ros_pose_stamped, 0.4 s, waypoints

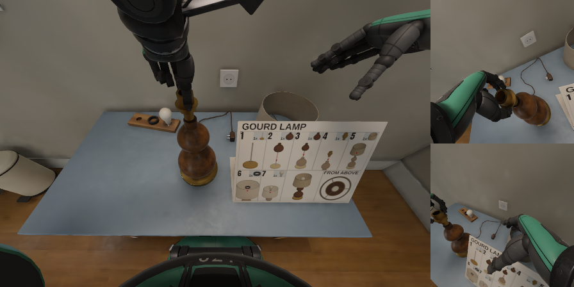R 422 -241 401, -11 57 -82, 99 17 -1, 96, tips 15 -12 123, 21 106 124, 4 106 125, -13 107 122, -28 104 102. L 418 66 358, 1 0 -100, -97 -26 -1, 46, tips 15 -16 125, 24 -76 126, 6 -77 126, -10 -40 66, -21 -39 60. Base. Head 0 45. Camera 141 0 550, 60 0 -80, 0 -100 0
right_pose: {position: {x: 0.4217, y: -0.2406, z: 0.4007}, orientation: {x: -0.616, y: -0.727, z: -0.191, w: 0.235}}
right_gripper: {position: 0.0960}
right_thumb: {thumb_x: 0.0150, thumb_y: -0.0121, thumb_z: 0.1231}
right_index: {index_x: 0.0211, index_y: 0.1057, index_z: 0.1242}
right_middle: {middle_x: 0.0040, middle_y: 0.1063, middle_z: 0.1253}
right_ring: {ring_x: -0.0125, ring_y: 0.1067, ring_z: 0.1216}
right_little: {little_x: -0.0281, little_y: 0.1044, little_z: 0.1022}
left_pose: {position: {x: 0.4180, y: 0.0660, z: 0.3577}, orientation: {x: -0.793, y: 0.609, z: -0.003, w: 0.001}}
left_gripper: {position: 0.0455}
left_thumb: {thumb_x: 0.0154, thumb_y: -0.0164, thumb_z: 0.1247}
left_index: {index_x: 0.0239, index_y: -0.0765, index_z: 0.1257}
left_middle: {middle_x: 0.0061, middle_y: -0.0773, middle_z: 0.1256}
left_ring: {ring_x: -0.0099, ring_y: -0.0402, ring_z: 0.0659}
left_little: {little_x: -0.0215, little_y: -0.0388, little_z: 0.0595}
base: {forward: 0.0000, left: 0.0000, turn_left: 0.000}
head: {pan: 0.001, tilt: 0.785}

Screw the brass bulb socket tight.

right_pose: {position: {x: 0.4218, y: -0.2408, z: 0.4003}, orientation: {x: -0.615, y: -0.728, z: -0.191, w: 0.235}}
right_thumb: {thumb_x: 0.0149, thumb_y: -0.0120, thumb_z: 0.1231}
left_pose: {position: {x: 0.4186, y: 0.0652, z: 0.3577}, orientation: {x: -0.792, y: 0.610, z: -0.002, w: 0.002}}
left_gripper: {position: 0.0329}
left_thumb: {thumb_x: 0.0154, thumb_y: -0.0213, thumb_z: 0.1247}
left_index: {index_x: 0.0239, index_y: -0.0705, index_z: 0.1257}
left_middle: {middle_x: 0.0060, middle_y: -0.0710, middle_z: 0.1256}
left_ring: {ring_x: -0.0099, ring_y: -0.0393, ring_z: 0.0649}
left_little: {little_x: -0.0213, little_y: -0.0388, little_z: 0.0595}
base: {forward: 0.0000, left: 0.0006, turn_left: 0.001}
